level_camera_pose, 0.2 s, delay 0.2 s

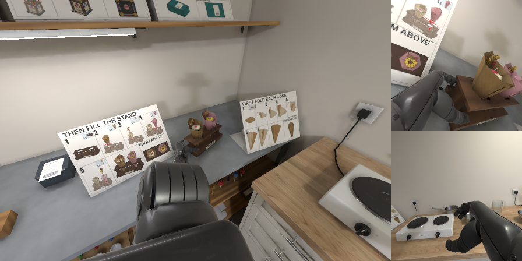R 462 243 -316, 15 58 80, 90 -41 13, 63, tips 15 8 125, 24 85 125, 6 85 125, -10 41 66, -22 39 60. L -32 564 623, 60 41 69, 76 0 -65, 83, tips 15 1 125, 23 -95 127, 6 -98 126, -10 -41 66, -21 -39 60. Base. Head 75 36. Camera 615, 0 59 81, 100 0 0
R616561171515558580590459513063t500500500i500500500m500500500r500500500l500500500 L492641406560541569576500435083t500500500i500500500m500500500r500500500l500500500 B500500500 E500500

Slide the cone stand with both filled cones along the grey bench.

R616561171515558580590459513062 L492641406560541569576500435078t500495500i501491498m500506500r500500499
